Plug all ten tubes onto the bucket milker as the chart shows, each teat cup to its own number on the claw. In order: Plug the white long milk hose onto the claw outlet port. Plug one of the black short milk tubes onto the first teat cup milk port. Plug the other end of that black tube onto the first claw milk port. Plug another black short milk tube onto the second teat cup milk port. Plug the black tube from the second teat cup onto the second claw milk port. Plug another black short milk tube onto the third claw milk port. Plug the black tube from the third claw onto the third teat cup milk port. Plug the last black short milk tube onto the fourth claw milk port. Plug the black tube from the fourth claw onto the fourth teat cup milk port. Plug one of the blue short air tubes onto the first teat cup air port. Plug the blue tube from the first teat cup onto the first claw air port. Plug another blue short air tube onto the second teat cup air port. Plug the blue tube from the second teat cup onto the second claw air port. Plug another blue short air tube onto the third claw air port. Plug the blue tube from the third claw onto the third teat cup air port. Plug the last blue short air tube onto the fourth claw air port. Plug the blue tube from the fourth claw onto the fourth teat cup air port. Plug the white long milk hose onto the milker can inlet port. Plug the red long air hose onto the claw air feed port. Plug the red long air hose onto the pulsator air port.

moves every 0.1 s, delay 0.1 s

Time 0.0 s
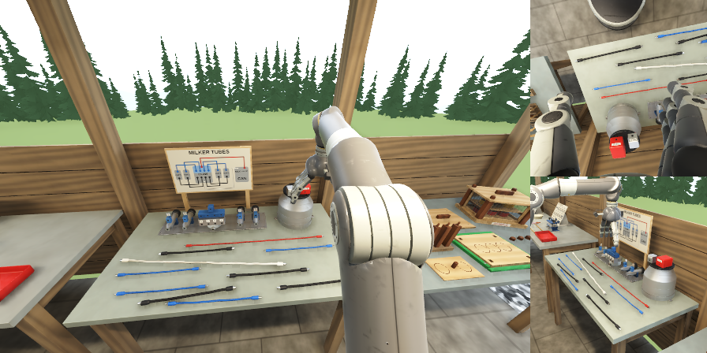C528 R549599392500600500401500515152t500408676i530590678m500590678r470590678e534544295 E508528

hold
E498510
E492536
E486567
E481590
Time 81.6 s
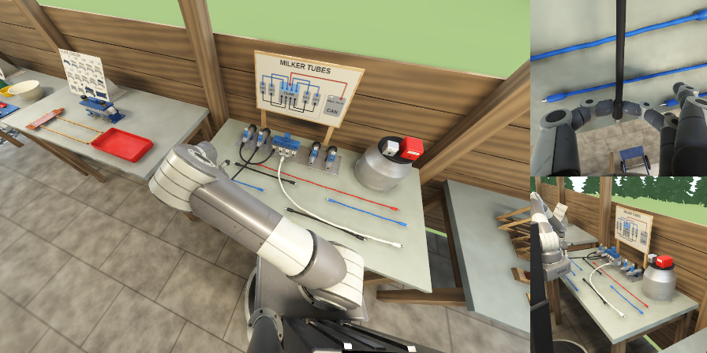C556 R442706364508600495578491438010t500481657i530598675m500515659r470597675e460573295 E502556

R523491508499480502500
R531488510499472503500
R537485513499466504500
R540484513499463504500
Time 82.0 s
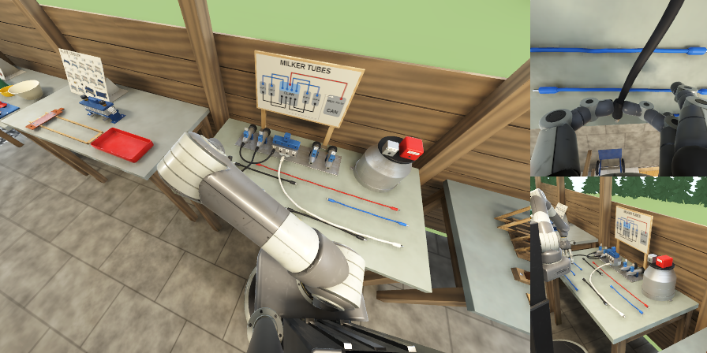C556 R451702367506600497593494464010t500481657i530594676m500515659r470595676e467566299 E502556

R541484513500461503500
R540486513500461503500
R539487514500461504500
R538488514501461504500
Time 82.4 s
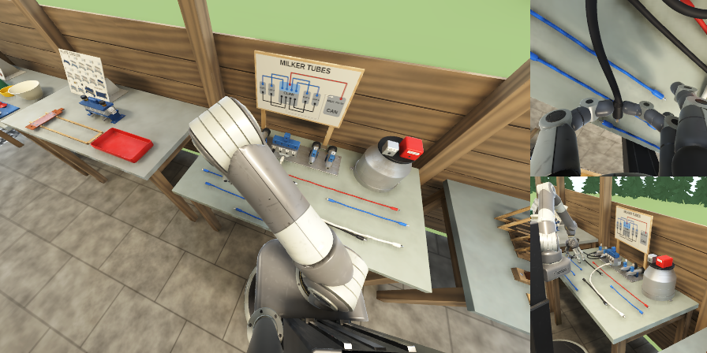C556 R468696372502600499598498521010t500481657i530594676m500515659r470595676e483554307 E502556

R536489514502462503500
R535491514502462503500
R534493514503462503500
R534494515504463503500
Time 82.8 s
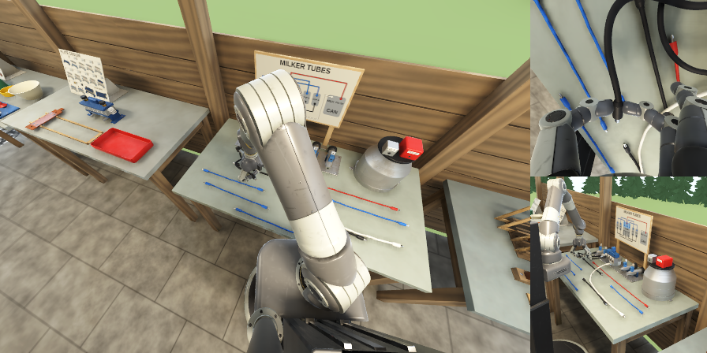C556 R483691378496600502569501573010t500481657i530594676m500515659r470595676e502547314 E502556

R533494515504463503500
R531495515505462504500
R528497516506462504500
R525498517507463505500
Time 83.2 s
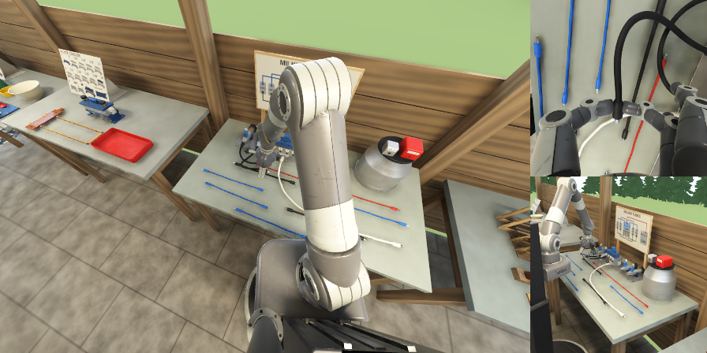C556 R498689384490599505517497599010t500481657i530594676m500515659r470595676e520545319 E502556

R520500518509464506500
R518503519510465506500
R514505519512467507500
R509506520514467508500
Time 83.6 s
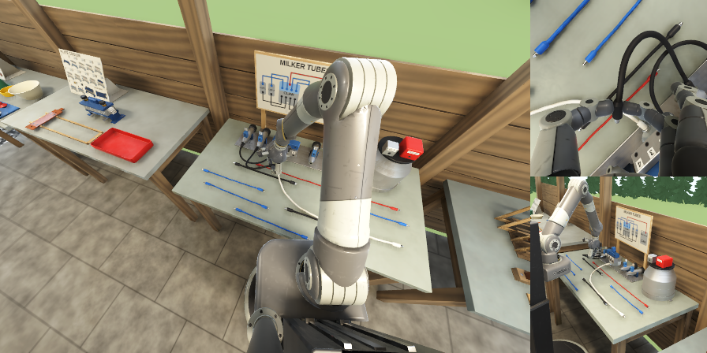C556 R507689392479597509463484591010t500481657i530594676m500515659r470595676e539547324 E502556

R507508521515467508500
R507509523517468508500
R508514528519473505500
R511519533520482502500
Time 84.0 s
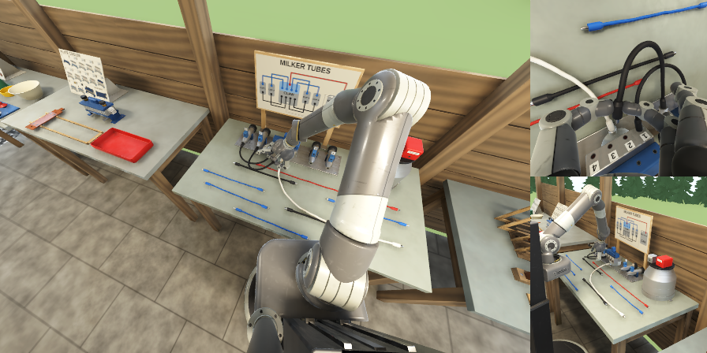C556 R510692401463591516427461556010t500481657i530594676m500515659r470595676e563556328 E502556

R509520529516491500500
R507516520510498499500
R504509510505501499500
R501504503502501500500
